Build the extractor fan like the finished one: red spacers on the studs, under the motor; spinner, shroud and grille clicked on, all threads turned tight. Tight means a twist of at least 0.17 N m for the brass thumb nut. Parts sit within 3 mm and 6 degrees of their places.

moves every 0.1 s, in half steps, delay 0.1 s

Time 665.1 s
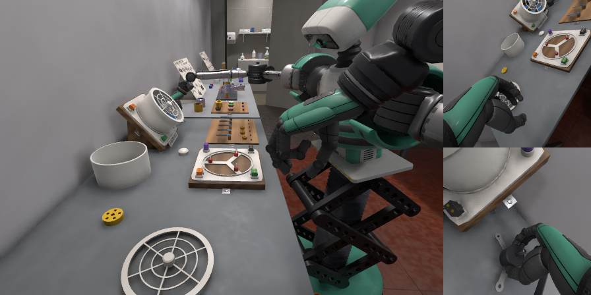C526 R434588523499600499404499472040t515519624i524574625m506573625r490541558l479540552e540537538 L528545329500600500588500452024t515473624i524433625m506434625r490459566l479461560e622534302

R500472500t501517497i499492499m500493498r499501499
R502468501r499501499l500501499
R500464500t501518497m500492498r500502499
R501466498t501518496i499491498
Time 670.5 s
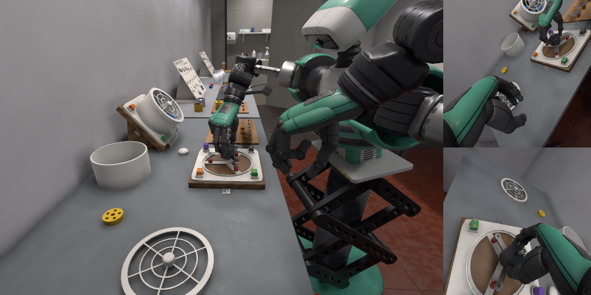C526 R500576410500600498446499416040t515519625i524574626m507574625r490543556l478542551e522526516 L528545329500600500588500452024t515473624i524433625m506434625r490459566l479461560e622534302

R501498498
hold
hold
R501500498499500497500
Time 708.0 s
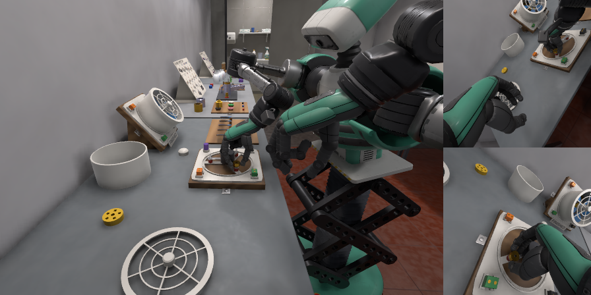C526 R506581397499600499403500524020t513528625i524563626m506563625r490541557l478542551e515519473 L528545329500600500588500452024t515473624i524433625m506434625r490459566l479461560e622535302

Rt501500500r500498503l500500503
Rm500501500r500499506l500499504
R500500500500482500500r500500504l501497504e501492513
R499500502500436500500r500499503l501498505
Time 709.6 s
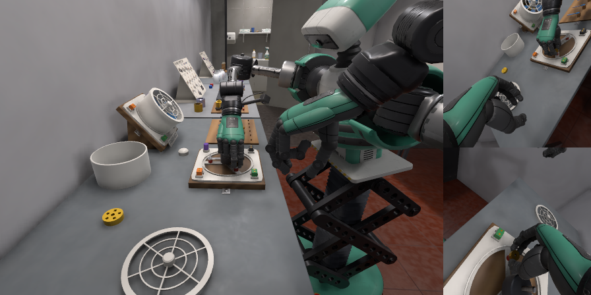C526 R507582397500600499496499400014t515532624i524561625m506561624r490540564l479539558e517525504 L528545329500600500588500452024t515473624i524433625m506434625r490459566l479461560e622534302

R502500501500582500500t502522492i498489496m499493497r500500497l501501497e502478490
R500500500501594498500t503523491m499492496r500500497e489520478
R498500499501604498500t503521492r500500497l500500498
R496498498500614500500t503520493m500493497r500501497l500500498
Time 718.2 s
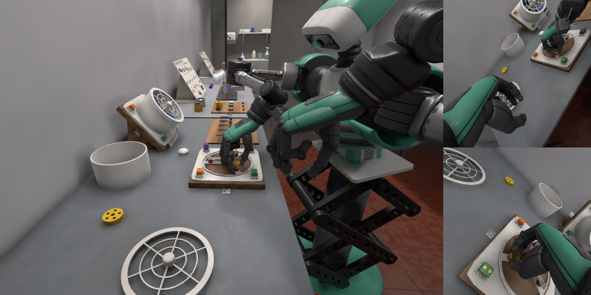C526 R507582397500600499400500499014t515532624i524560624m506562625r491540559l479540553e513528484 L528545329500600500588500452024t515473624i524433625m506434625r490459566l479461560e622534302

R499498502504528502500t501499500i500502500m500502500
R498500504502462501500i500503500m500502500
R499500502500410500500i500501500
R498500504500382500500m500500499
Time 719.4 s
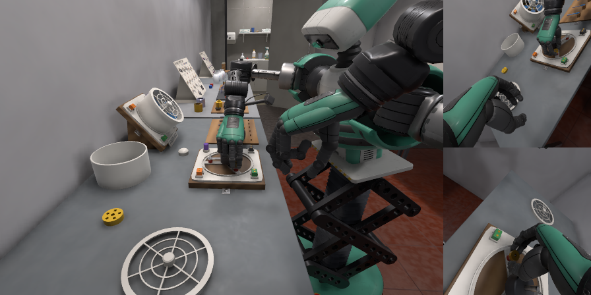C526 R507582397500600500491500400020t515528624i524562625m506562625r490540565l478539560e517530505 L528545329500600500588500452024t515473624i524433625m506434625r490459566l479461560e622534302

R502500501500524500500t502525491i498490496m499490495r500500497
R502498501500564500500t502524492i499490497r500500497l501501497e503484503
R500498500500588500500t503525491i498489496m500489495r500500497e498516495
R498500499500604500500m500488495r500500497l501500498e489536474
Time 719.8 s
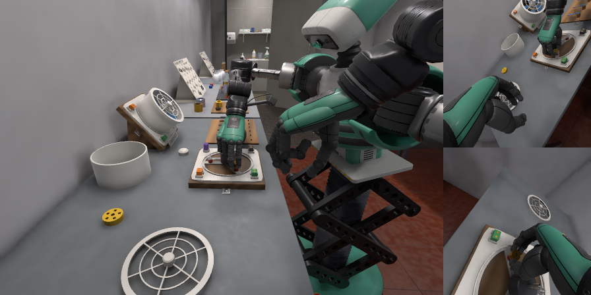C526 R507582397500600500468500405012t514533623i524560624m505561624r490540563l479540557e517529505 L528545329500600500588500452024t515473624i524433625m506434625r490459566l479461560e622534302

R499500497500616500500i498488496r500500497l500500498
R499498497502622501500t504523491l500500498
R498498499502624501500t503517494i499491497m500491497e484480392
R496498498502626501500t501506498i499498499m500497499r500500501l501500500e491478380
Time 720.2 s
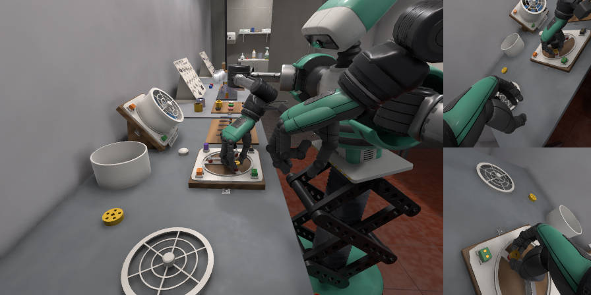C526 R507582397501600500409501458012t514533623i524560624m506561624r490540560l479540554e514533495 L528545329500600500588500452024t515473624i524433625m506434625r490459566l479461560e622534302

R498498499502618501500t500500499i499501500m500501500l501500501e502456384
R500498500502578501500t500499500i499502500m500502500e508452423
R499498502502524501500t501499500i500503500m500502500l500500501
R498498504502456501500e501478539
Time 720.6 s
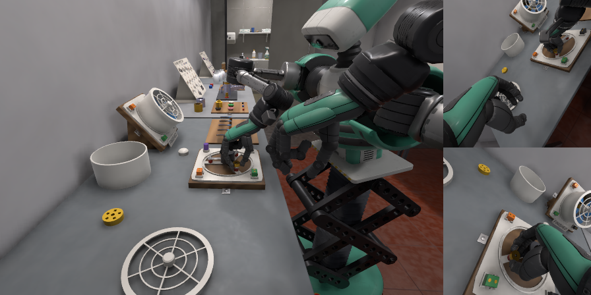C526 R506582397500600499403500523017t513530624i523561624m506563624r490540561l479540555e513526475 L528545328500600500588500452024t515473624i524433625m506434625r490459566l479461560e622534302

R498500504500406500500
R499500502499380502500
R501502503499376502500m500499500
R499500502499382502500i500499500
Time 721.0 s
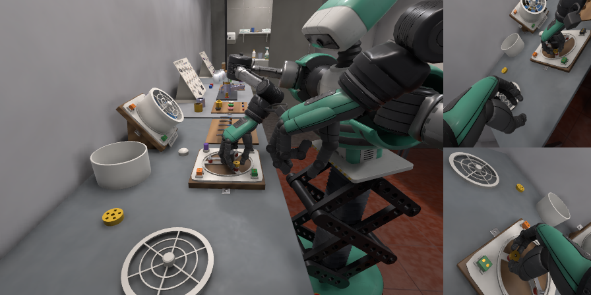C526 R507582397500600500408500460019t515530624i524563624m506564624r490540561l479540555e514524488 L528545329500600500588500452024t515473624i524433625m506434625r490459566l479461560e622534302

R500498500498388499500t500500501i500503501m501501501r500500502l500499502
R500498500498396499500t500503501i500498501m501498501r500500505l500499504e514508551
R500498500497402501500t501505499i500499500m500498500
R498498499496410500500t502518495i499491498m499491497r500501500l501500500
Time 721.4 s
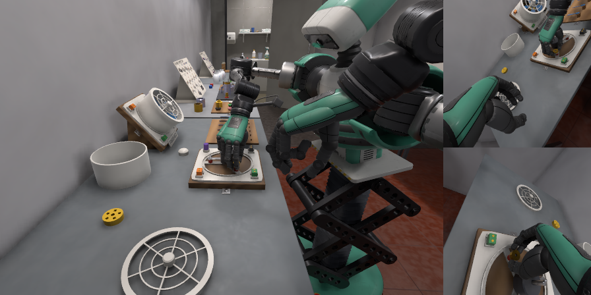C526 R507582397500600501462501407018t515531625i524563625m506563625r490540564l478539558e517528504 L528545329500600500588500452024t515473624i524433625m506434625r490459566l479461560e622534302

R499498497496440500500t503525490i498488496m499488494r500500497l501500497
R501498498498478499500t502523491m500489495r500500497e499504502
R501498498500526500500t500523491r500500497l501500497
R501498498500566500500t500520492m500491496r500500497e504454500
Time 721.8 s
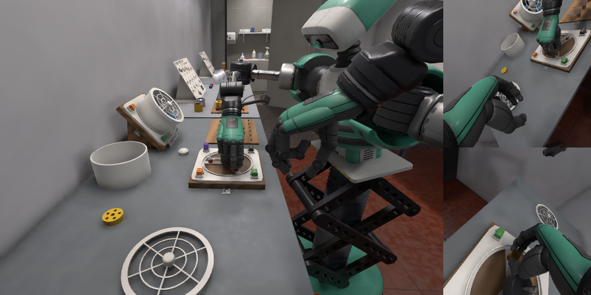C526 R507582398500600500494500400012t517534624i523561625m506560624r490540562l479539556e517531505 L528545329500600500588500452024t515473624i524433625m506434625r490459566l479461560e622534302

R501498498500586500500t500519493i499492497m500492497l500501498
R501498498500594500500t500517494i499493498m500493497r500500497l500500498
R499500497500598500500t500514495i499495498m500493497l500500498e492468451
R499498497502608501500t501513496i499496499m500494498r500501498l500501498
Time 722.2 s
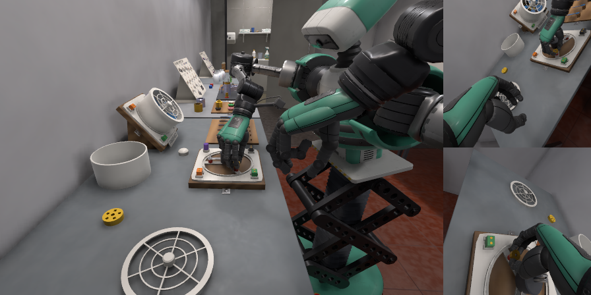C526 R507582397501600500438500421012t514533624i524560625m506561625r490540559l479539553e517523503 L528545329500600500588500452024t515473624i524433625m506434625r490459566l479461560e622534302

R498498499502618501500t501511497
R498498499502626501500r499501499l500501499e490488388
R498498499501626503500r499501499l500501499
R498498499501596503500i499497499
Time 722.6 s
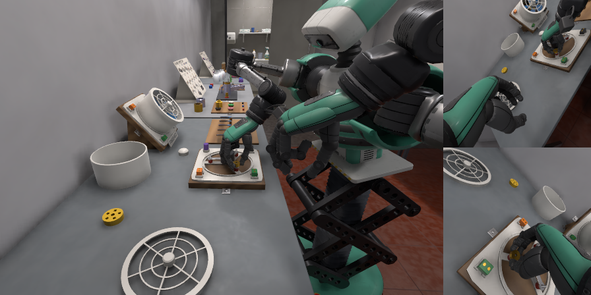C526 R507582397501600499400501493013t514533624i524560625m506561625r490541557l479541552e514519485 L528545329500600500588500452024t515473624i524433625m506434625r490459566l479461560e622534302

R500498500501548503500t502510497m500495498r500501499l500501499
Rt502509497i499498499m500496498r500502499
Rt502508498
hold
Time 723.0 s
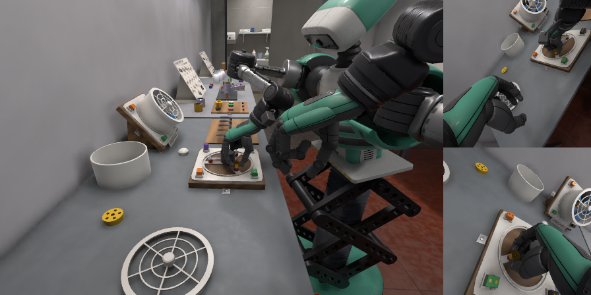C526 R507582397499600500403500524014t514532624i524561625m506562625r490543556l478542551e514521473 L528545329500600500588500452024t515473624i524433625m506434625r490459566l479461560e622534302

Rt501512497i499495499m500494498
Rt502515495i499494498m500493497
R499496502
Rt501513496i499495499
R497496501t501512497i499496499m500494498
hold
Rt501511497
Rt501507498i499498499m500497499
Rt500502500i500499500m500499500
Rt500499500i500501500m500501500
Rt500499500i500502500m500501500
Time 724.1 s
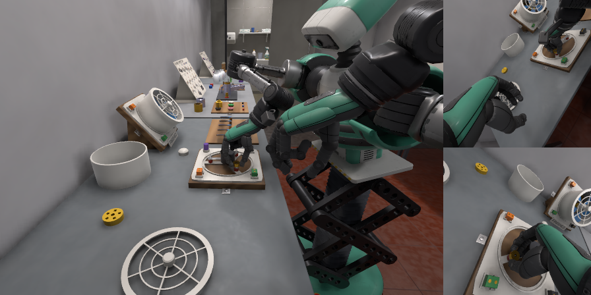C526 R506582397499600500403499524015t515531625i524561625m507561625r490543556l478542551e514520473 L528545329500600500588500452024t515473624i524433625m506434625r490459566l479461560e622534302

Rt500499499i500502500m500502499
Rt500499499i500503500m500503499
Rt500498500m500503500
Rt500498500
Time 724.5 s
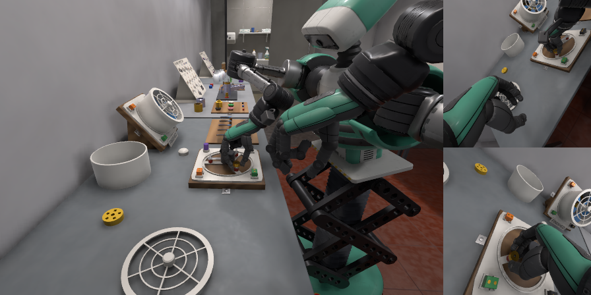C526 R506581397499600500403499524019t514529624i524563625m507564625r490543556l478542551e514520474 L528545329500600500588500452024t515473624i524433625m506434625r490459566l479461560e622534302

R500500500500490500500i500501500r500499501l500499501
R500502500500446500500i500501500r500499502e499488549
R499502502500402500500r500498506l501498505
R500500504500378500500t501500500i500501500r500499504l501499504e504502616
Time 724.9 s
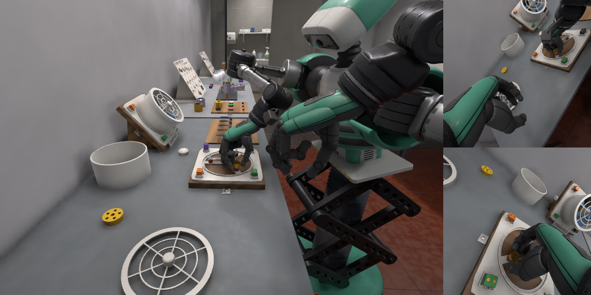C526 R506582397500600500400500510023t514527624i524565625m507565625r490542557l478541551e514519477 L528545329500600500588500452024t515473624i524433625m506434625r490459566l479461560e622534302

R503500503500376500500r500497504l501499506
R502500501498384499500r500498503e513520594
R500500500498394499500t500501500r500500505l500499504e516506571
R500498500497402501500t500505500i500496500m500496500e514496549
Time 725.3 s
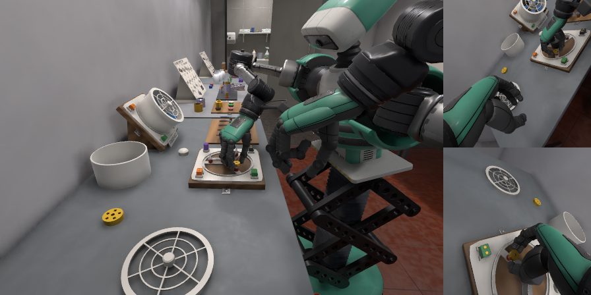C526 R507582397500600501427501432024t515527624i524566625m507565625r490539563l479539558e516521498 L528545329500600500588500452024t515473624i524433625m506434625r490459566l479461560e622535302

R500496500496408500500r500501502
R501498498496412498500t500504500i500496500
R499500497498438499500t500505499i499499500m499498499l501500499e496526500
Rt501515495i499494498m499494497r500500497l501501498
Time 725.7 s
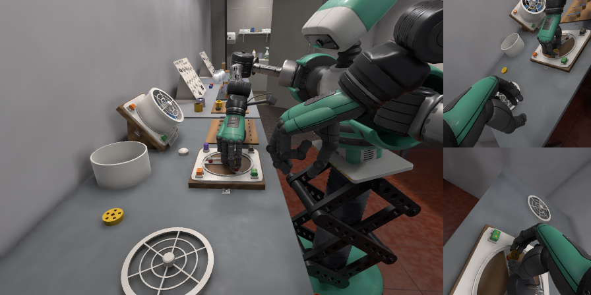C526 R507582397500600500484500401017t515531624i524563625m507562625r490540566l478539560e517524505 L528545329500600500588500452024t515473624i524433625m506434625r490459566l479461560e622534302

R502500501500518500500t502524491i498491496m499490495l501500497
R502500501500556500500t501519493i499492497m500493497r500500497l501500497
R501500498500578500500t502520492i499492497m500492496r500500497l501500497e500492496
R501500498500594500500t502521492i498490497m500491496r500500497e488542482
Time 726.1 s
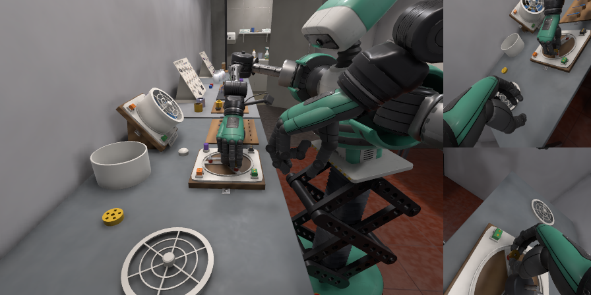C526 R507582398500600500478500402012t515534624i523562624m506561624r490540563l479539557e518522505 L528545329500600500588500452024t515473624i524433625m506434625r490459566l479461560e622534302

R499500497500606500500i498491497r500500497l500500498e480556459
R499498497500616500500m500490496r500500497l500500498
R497498497502622501500t503520492m500491496
R496498498502626501500t501510497i499496499m500496499r500500499e487492384
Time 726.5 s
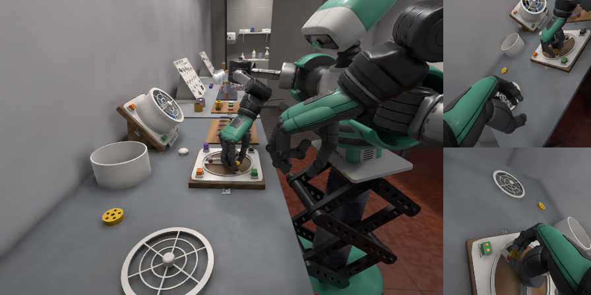C526 R507582397501600500419501441012t515534624i523561625m506561624r490540560l479539554e515529497 L528545329500600500588500452024t515473624i524433625m506434625r490459566l479461560e622534302

R496498498502626501500t500501500i500501500m499500500r500500502l500500501e497482380
R498498499502596501500t500499500m500501500e505474409
R499496502504548502500i500502500m500502500r500500501
R498500504502482501500t501500499i500503500m500502499
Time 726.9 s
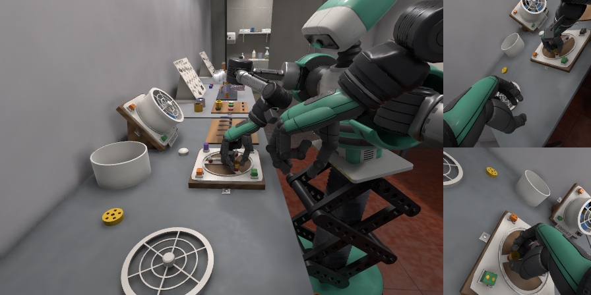C526 R506582397500600499402500519016t513531624i523562625m505562625r491540560l479539554e513525476 L528545329500600500588500452024t515473624i524433625m506434625r490459566l479461560e622534302

R499502502500422500500i500502500m500502500
R499500502500388500500m500501500
R501500503499376502500t501501500i500499500
R501500503499378502500t500501500
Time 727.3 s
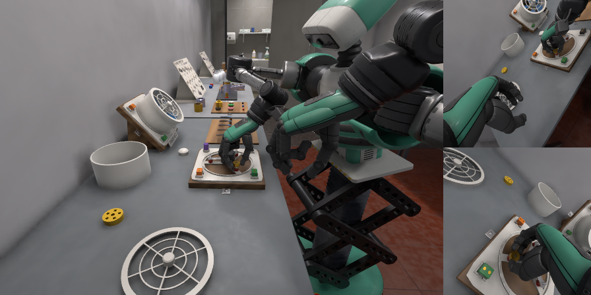C526 R506582397500600500402500479020t515530624i523564625m506564624r491540560l479539554e513525486 L528545329500600500588500452024t515473624i524433625m506434625r490459566l479461560e622534302

R499500502499382502500e516518587
R499500502498390499500t500498501i500499501m501498501r499500506l500500505e516506561
R500498500498398499500i500498501m501497501
R498496499496404500500t501507499i500498500m500498500r500501504
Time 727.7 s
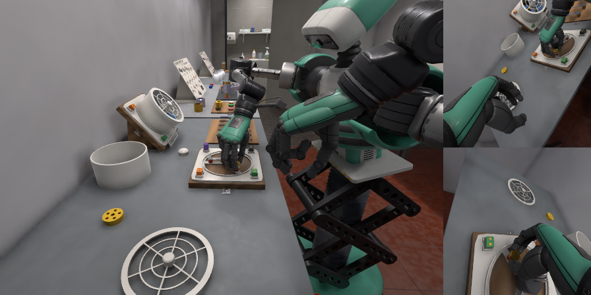C526 R507582397500600501450501414019t515530624i523563625m506564625r490540562l479539556e516528503 L528545329500600500588500452024t515473624i524433625m506434625r490459566l479461560e622534302

R500498500496430500500t502520494i499493497m499493497r500501498l500501499e499522502
R500498500498466499500t503528489i498488495m499489494r500500497l501500497
R501498498500512500500t502525490r500500497l501501497
R501498498500556500500t501525490i498488496m500489495r500500497l501501498
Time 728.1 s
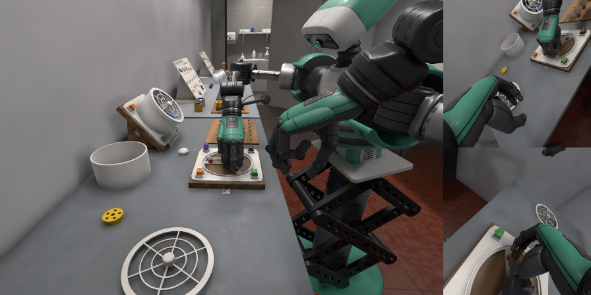C526 R507582398500600500496500400013t516533624i523561624m506561624r490540564l478540558e517531505 L528545329500600500588500452024t515473624i524433625m506434625r490459566l479461560e622534302

R501498498500582500500r500500497l501500498e503450493
R501498498500594500500r500500497l500500498
R499500497500600500500t502522491i499490497m500490496r500500497l500500498
R498500499500608500500t502520492i499491497m500491496l500500498
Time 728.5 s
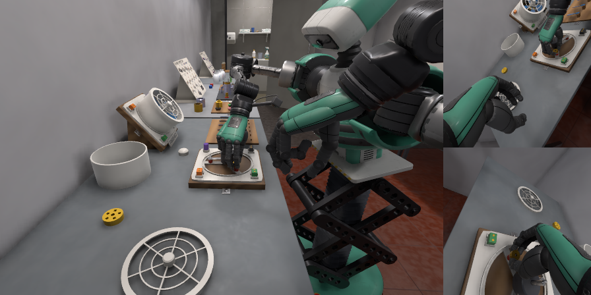C526 R507582397501600500449500414012t515534624i523561624m506561624r490540560l479540555e517524503 L528545329500600500588500452024t515473624i524433625m506434625r490459566l479461560e622534302

R498498499502618501500t502518494i499493498m500492497r500501498l500501498e486476408
R496498498502624501500t502516495i498494498m500493498r500501498l500501498
R496498498502626501500t502514495m500494498e496494377
R498498499502604501500t502513496i499495499m500495498r500501499l500501499
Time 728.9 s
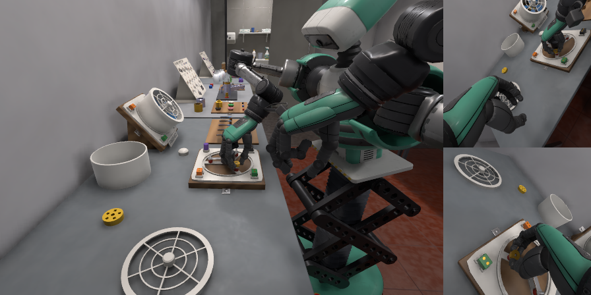C526 R507582397501600499403501478013t514533624i524561625m506561624r490541557l478541552e514520486 L528545329500600500588500452024t515473624i524433625m506434625r490459566l479461560e622534302

R498498499504556502500t502512496i499496499m500496498
R499498502502518501500i499497499r499501499
R499498502t504512497r499501499
Rm500495498
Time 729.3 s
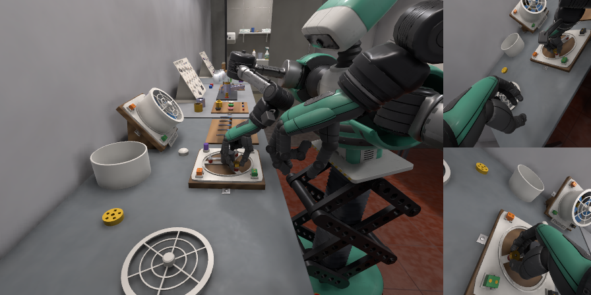C526 R507582397500600500403500524014t513532624i524561625m506562625r490542556l478542551e514521473 L528545329500600500588500452024t515473624i524433625m506434625r490459566l479461560e622534302

Rt502507498i500498499m500497499
Rt500501500i500499500m500499500
Rt500499500i500501500m500501500r500499500
Rt500499500i500502500m500502500
R499500502500480500500t500499500i500503500m500503500
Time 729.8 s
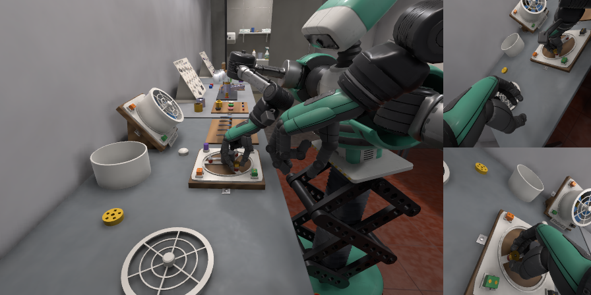C526 R506582397500600500403500524017t513530624i524562625m506563625r490542556l478542551e514521473 L528545329500600500588500452024t515473624i524433625m506434625r490459566l479461560e622534302

R499500502500436500500t500498499e498488562
R501502503500398500500
R501502503500384500500e505504610
R501502503499382502500
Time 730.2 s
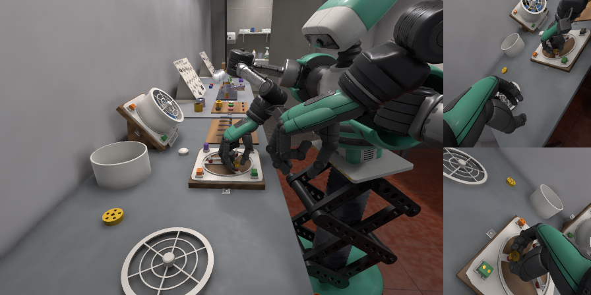C526 R507582397500600500403500475022t513528624i524564625m506565625r490541556l478542551e514520484 L528545329500600500588500452024t515473624i524433625m506434625r490459566l479461560e622534302

R502500501497384501500t501500500i500501500r500500503l500499501e515516595
R502500501498390499500t501499501m500501500r500499503l501498505e516506571
R500498500498400499500i500502500r500499507l500499503
R498498499496408500500t501499500l501499505
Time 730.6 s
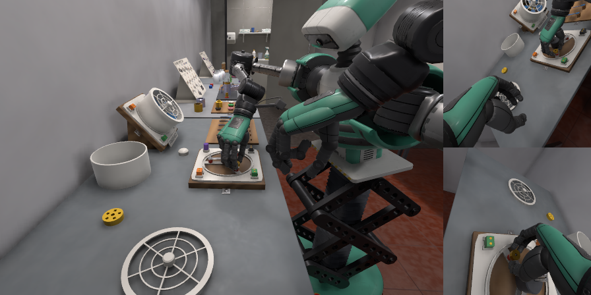C526 R507582397500600501450501413023t514528624i524565625m506566625r490541559l478540554e517522502 L528545329500600500588500452024t515473624i524433625m506434625r490459566l479461560e622534302

R499498497496432500500t501500500r500499503l501499504
Rr500500502e499510502
R502498501500492500500r500500502l500500502
R502498501l500500501
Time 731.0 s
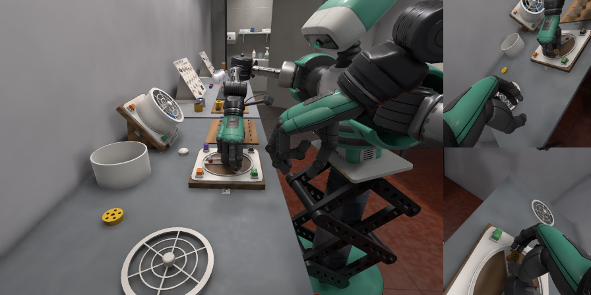C526 R506582397500600500486500401024t515527624i524566625m506566625r490540564l479539558e517526505 L528545329500600500588500452024t515473624i524433625m506434625r490459566l479461560e622534302

Rr500500502l500500501
hold
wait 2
R500502500
hold
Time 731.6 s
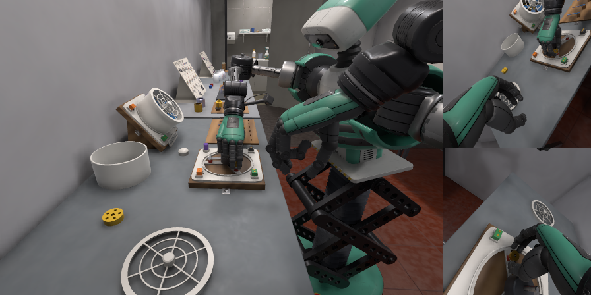C526 R507582397500600500486500401024t515527624i524566625m506566625r490540566l479539559e517526505 L528545329500600500588500452024t515473624i524433625m506434625r490459566l479461560e622534302

R500502500
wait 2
Rt500503500i500498500m500497500
R500498500t500504500i500496500m500495500
Rt500504500
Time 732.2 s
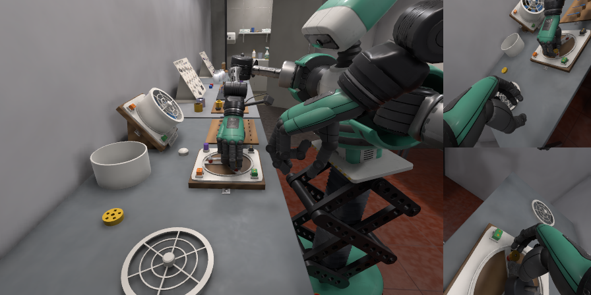C526 R507582397500600500486500401023t515528624i524566625m506566625r490540566l479539559e517526505 L528545329500600500588500452024t515473624i524433625m506434625r490459566l479461560e622534302

R500498500t500499500i500496500m500496500
Rt501500500i500501500m500499500
Rt501512497i499496499m500495498r500501498l500500499
Rt502520494i498492498m499491496r500500497l501500497
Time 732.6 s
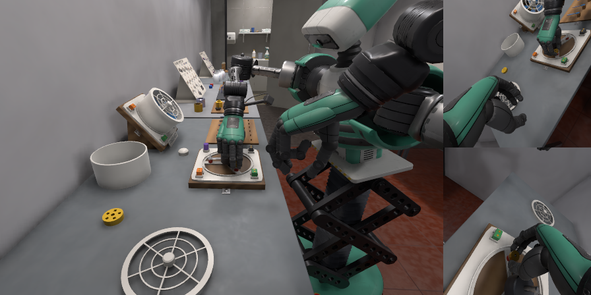C526 R507582397500600500486500401018t515529624i524563625m506562626r490540566l479539559e517526505 L528545329500600500588500452024t515473624i524433625m506434625r490459566l479461560e622534302

R500500500500502500500i499492498r500500497
R501498498500510500500t502521492i499491497m499490495r500500497l501501497
R501498498500522500500t503524490i498489495m500489494r500500497
R501498498500528500500t504527488i498488495m500487493r500500497l500500498
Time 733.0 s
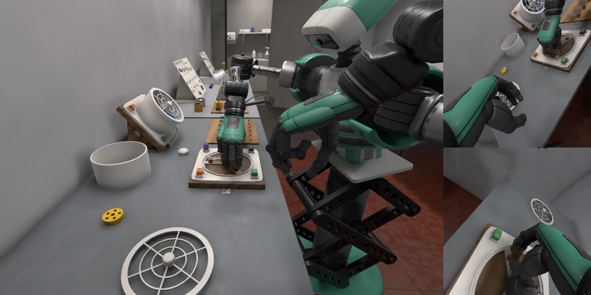C526 R507582397500600500482500402013t514533624i524560625m506560625r490540562l479540556e517525505 L528545329500600500588500452024t515473624i524433625m506434625r490459566l479461560e622534302

R498498499500528500500t505530487i498487495m500486493r500500497l500500498
R500498500500528500500t505527489i498489496m499487494l500500498
R500498500500528500500t506530486i497488495m499486493r500501497l500501498
R500498500500528500500t506532485i497487495m498485492l500501498e500484494
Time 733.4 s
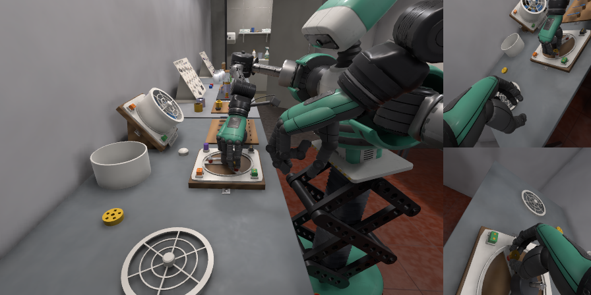C526 R507582397500600500462500407012t513533624i524560624m506560625r490540559l479540553e517523505 L528545329500600500588500452024t515473624i524433625m506434625r490459566l479461560e622534302

R498498499500528500500l500501498
R498498499500530500500t506530487m499485493r500501499
R498498499500530500500t507529487i497488495m500486493
R498498499500528500500t507528488m501487494r500501499
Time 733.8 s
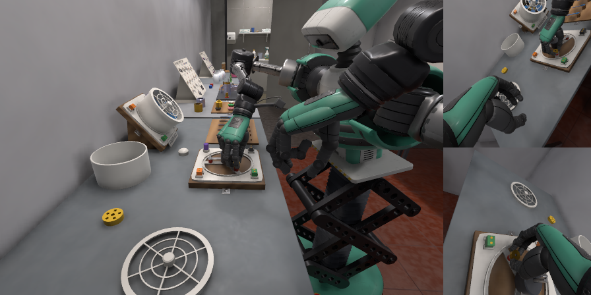C526 R507582397500600499444499417011t513533623i524560624m505560624r490541557l478541551e517521503 L528545329500600500588500452024t515473624i524433625m506434625r490459566l479461560e622534302

R498498499500528500500t507527489i497489496r499501499
R498498499500528500500t506526489m500488494
R498498499502528501500r500501499
R498498499502528501500t507525490i498489496m499488495e497488475
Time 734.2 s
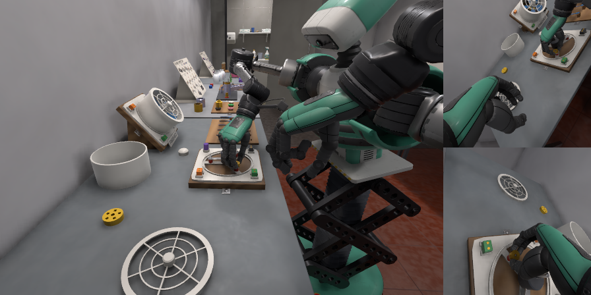C526 R507582397500600499429499429012t513533623i523560625m506560624r490542556l478541551e517520500 L528545329500600500588500452024t515473624i524433625m506434625r490459566l479461560e622534302

R498498499500530500500
R498498499500530500500t508525490m500489495
R498500499500526500500
R498498499500518500500t509524490i498490496
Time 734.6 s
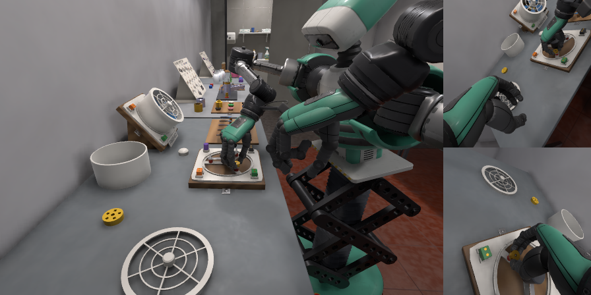C526 R507582397500600499416499445013t512533623i523560624m507561625r490543556l478541551e516518495 L528545329500600500588500452024t515473624i524433625m506434625r490459566l479461560e622534302

hold
Rt509523491
Rt510524490
Rt510526489i498490496m499488494
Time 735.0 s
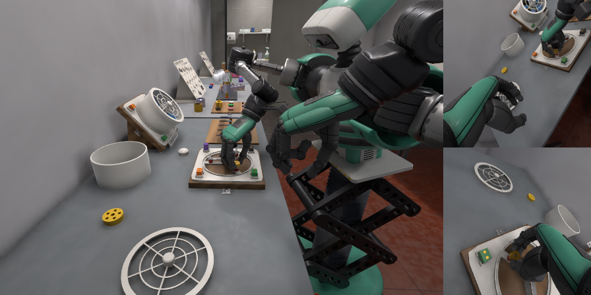C526 R507582397499600499413499450013t512532623i523560624m507560625r490543556l478541551e516518494 L528545329500600500588500452024t515473624i524433625m506434625r490459566l479461560e622534302

hold
Rt510527489i498489496m499487494
Rt510528488i498488496
hold
R500498500501510498500
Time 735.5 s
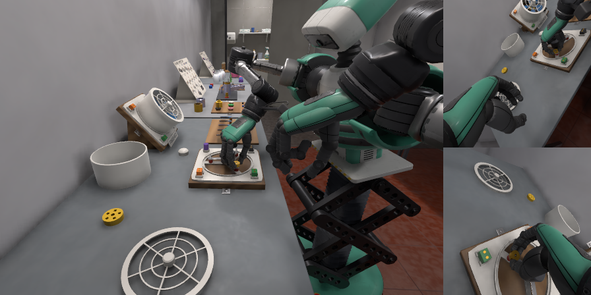C526 R507582397499600499413499450013t513533624i523560624m507560625r490543556l478541551e516518494 L528545329500600500588500452024t515473624i524433625m506434625r490459566l479461560e622534302

R501496498501520498500
R501496498502524501500t511527488
R500496500500524500500e500488478
R500498500500524500500t511526489i498489495m499488494
